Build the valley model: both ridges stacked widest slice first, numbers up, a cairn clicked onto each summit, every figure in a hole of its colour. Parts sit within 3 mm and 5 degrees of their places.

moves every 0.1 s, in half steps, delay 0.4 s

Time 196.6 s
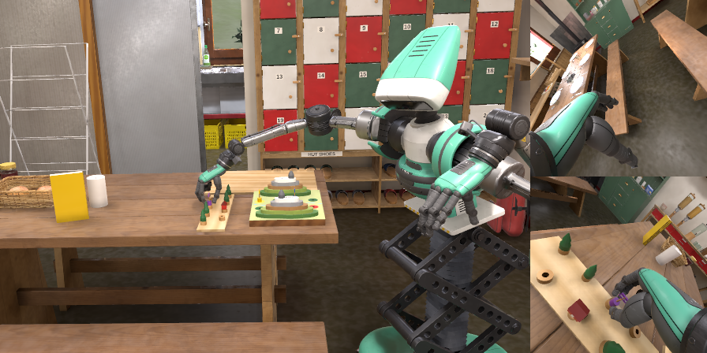C517 R442668724496600500404497473019t515530624i524564626m507564626r490540566l479539560e546598749 L586604501500600500596500527096t515512623i521394624m504394625r487393622l472396602e664613532

Rt501506498i499499499m499499498r500500499l500500499
Rt501510496i499497498m499497497r500500497l500500497
Rt501511497i499495498m500495498l501500497
Ri499494498r500500497
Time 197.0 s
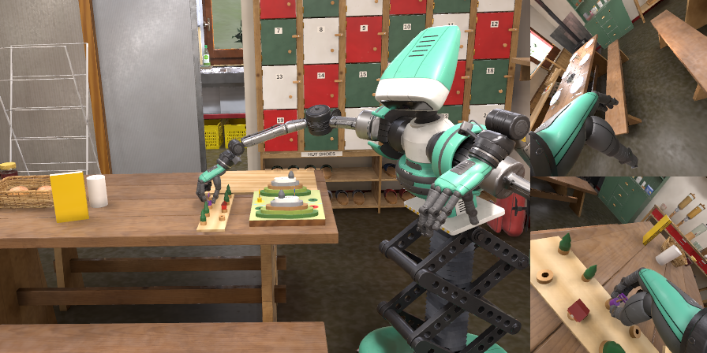C517 R442668724496600500404496473010t515533625i524558626m507558626r490540566l479539560e546598749 L586604501500600500596500527096t515512623i521394624m504394625r487393622l472396602e664613532

Rr500500497l501501498
R500492500l500500498
R500478500r500500497l500500498
R509460498r500500497l500500498
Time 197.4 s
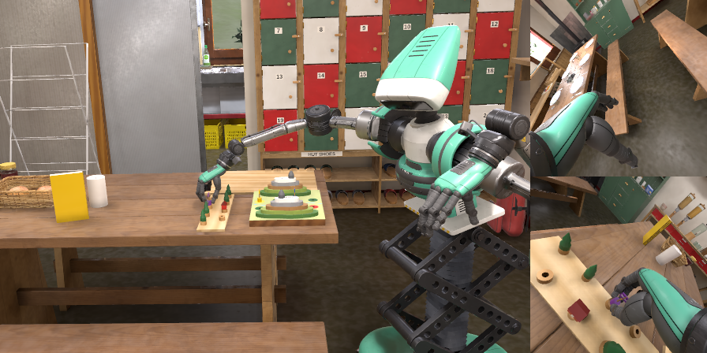C517 R442668724496600500404497473008t515535624i523558625m506558625r490540563l479539557e546598749 L586604501500600500596500527096t515512623i521394624m504394625r487393622l472396602e664613532

R523444496e522466523
R550440492t500509497r500501498l500501498e539468543
R584446485e561482564
R607464481e575496570
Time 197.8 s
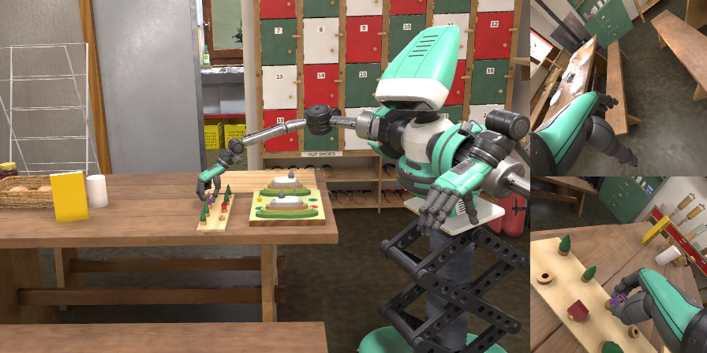C517 R442666724496600500404496473008t515535624i523558625m506558625r490540560l479539555e546598749 L586604501500600500596500527096t515512623i521394624m504394625r487393622l472396602e664613532

R614478477r499501499l500501499
R617490478
R618498476
R618504476r500501499l500501499
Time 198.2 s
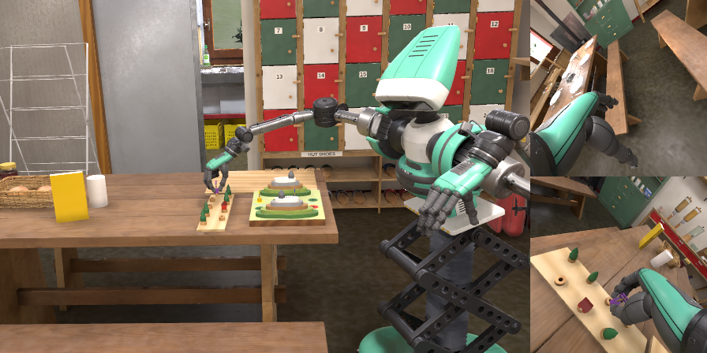C517 R452654722496600500404496473008t515535624i523558625m506558625r490541558l479540552e555592758 L586604501500600500596500527096t515512623i521394624m504394625r487393622l472396602e664613532

R618510476
R610520478
R598530480
R572538486
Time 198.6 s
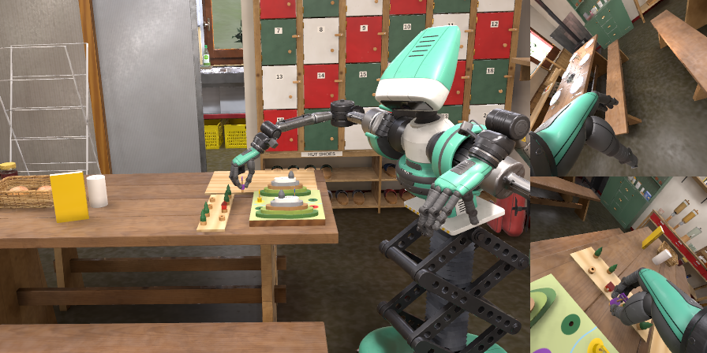C517 R477651717495600500404495474008t515535624i523558625m506558625r490542557l478541551e573598771 L586604501500600500596500527096t515512623i521394624m504394625r487393622l472396602e664613532

R536536493e523516502
R512526498
R502512499
hold
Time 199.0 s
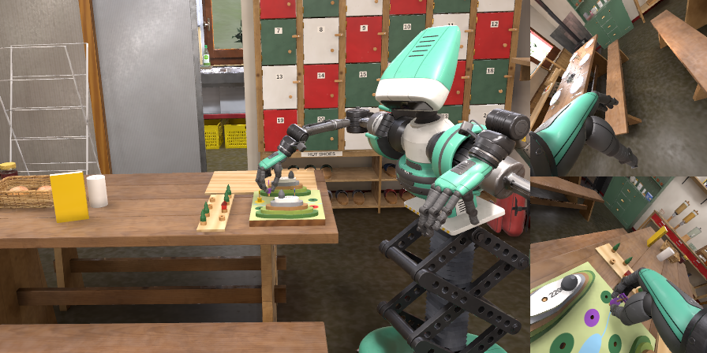C517 R502656712495600500404495474008t515535624i523558625m506558625r490542556l478542551e591607777 L586604501500600500596500527096t515512623i521394624m504394625r487393622l472396602e664613532

hold
hold
hold
hold
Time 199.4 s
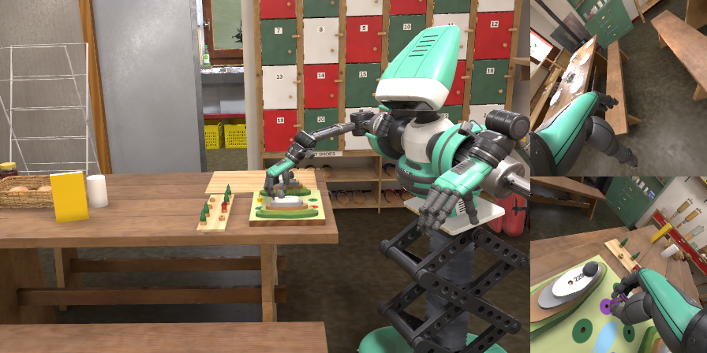C517 R505660711496600500404496473008t515535624i523558625m506558625r490542556l478542551e592608777 L586604501500600500596500527096t515512623i521394624m504394625r487393622l472396602e664613532

hold
R501500502
R501504502
R498506501503500500500
R498508501
R500510500
R500512500
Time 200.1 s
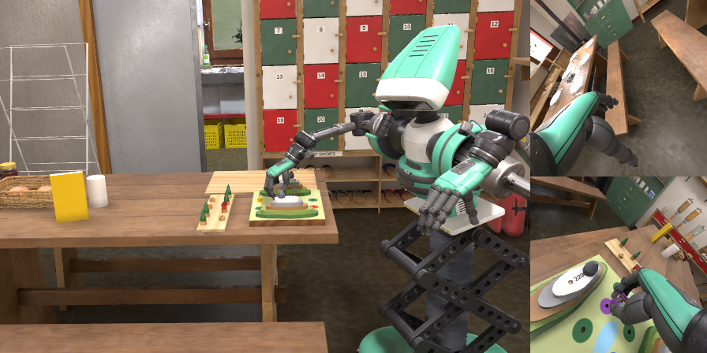C517 R505660711496600500404496473008t515535624i523558625m506558625r490542556l478542551e592608777 L586604501500600500596500527096t515512623i521394624m504394625r487393622l472396602e664613532

R500510500501500502500
R500510500
R500510500
R500510500
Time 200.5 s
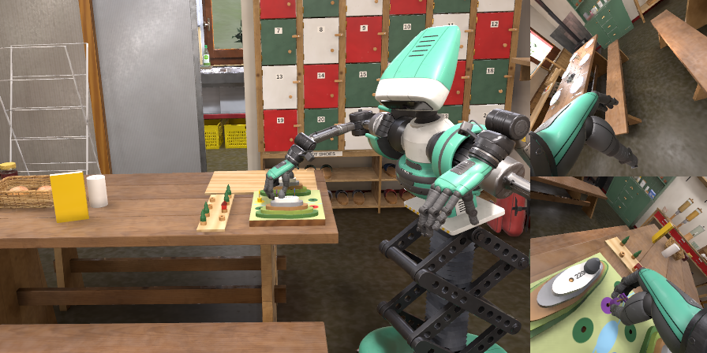C517 R505662712496600501404496473008t515535624i523558625m506558625r490542556l478542551e591608777 L586604501500600500596500527096t515512623i521394624m504394625r487393622l472396602e664613532

R500510500
R500510500
R500510500
R500508500
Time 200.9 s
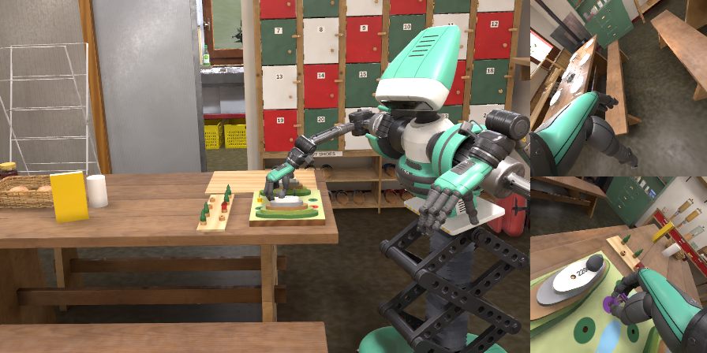C517 R504665712495600502404496473008t515535624i523558625m506558625r490542556l478542551e591608776 L586604501500600500596500527096t515512623i521394624m504394625r487393622l472396602e664613532

R500506500t499509497r500501500
hold
hold
Rt500507498i500497499m500496498
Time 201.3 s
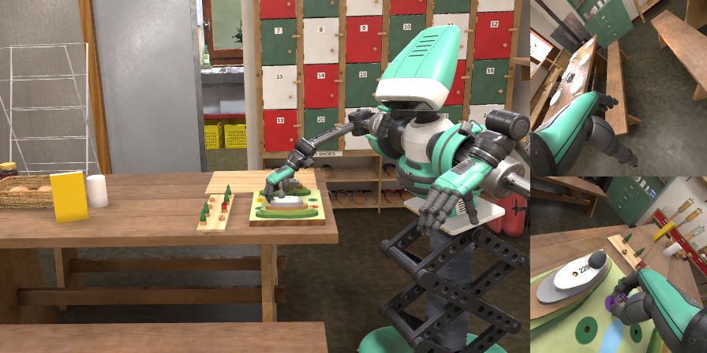C517 R504667712495600502404496473008t515535624i523558625m506558625r490542556l478542551e591608776 L586604501500600500596500527096t515512623i521394624m504394625r487393622l472396602e664613532

Rt500502500i500499500m500499500
Rt500499500i500501500m500501500
Rt500499500i500502500m500501500
Rt500498500i500502500m500502500
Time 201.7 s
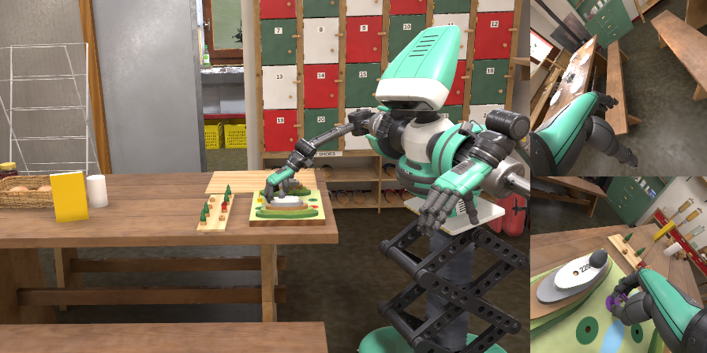C517 R504667711495600502404496473008t514535624i523558625m506558625r490543556l478542551e590607776 L586604501500600500596500527096t515512623i521394624m504394625r487393622l472396602e664613532

Rt500498500i500503500m500503500
Rt500495500i500505500m500506500r500499501l500499501
Rt501496500i500505500r500500503l501497503
Rr500499504l501498505
Rr500499503l500499503
R500496500i500501500r500497504l500501504
R501482502r500498504l500499504
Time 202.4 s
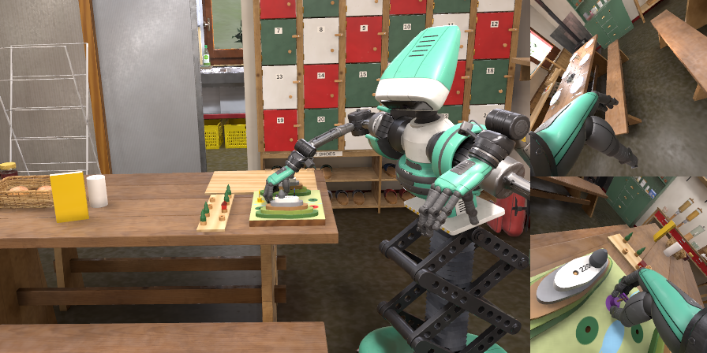C517 R504667712495600502404496473019t514530624i524563625m506564625r490543557l478542551e590607776 L586604501500600500596500527096t515512623i521394624m504394625r487393622l472396602e664613532

R501464502t500499500r500498503l501499504
R498440501r500500502
R488426505r500500502
R453444521
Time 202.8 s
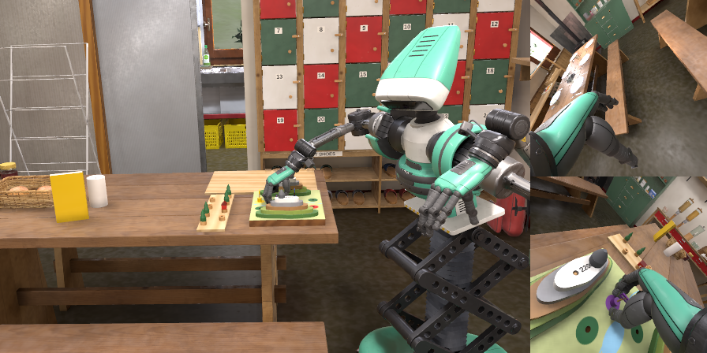C517 R504667712495600502404496473023t515528624i524566625m506566625r490540562l478540556e591608776 L586604501500600500596500527096t515512623i521394624m504394625r487393622l472396602e664613532

R416474539
R395492546499500498500r500501501
R392498549
R391500550
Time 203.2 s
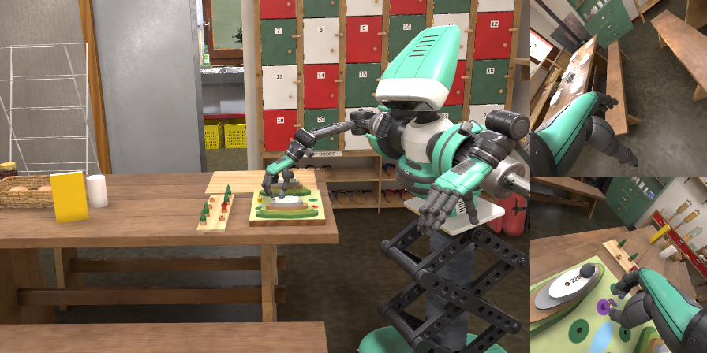C517 R502654713495600502404496473024t515527624i524566625m506566625r490540565l479539559e589606776 L586604501500600500596500527096t515512623i521394624m504394625r487393622l472396602e664613532

R392498552498500501500
R396498548
R405502543
R436512530
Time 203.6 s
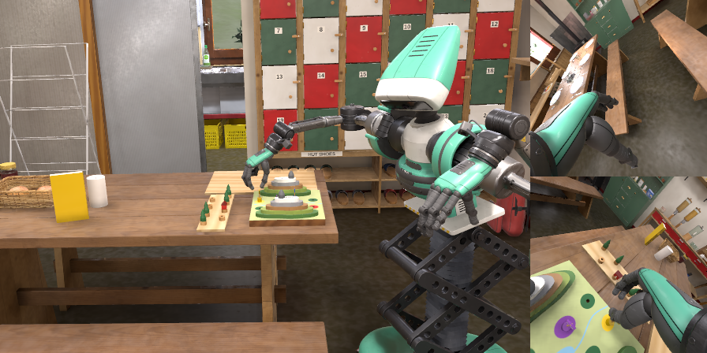C517 R480653723497600501404497473024t515527624i524566625m506566625r490540566l479539559e576600772 L586604501500600500596500527096t515512623i521394624m504394625r487393622l472396602e664613532

R469520516
R491516508
hold
hold
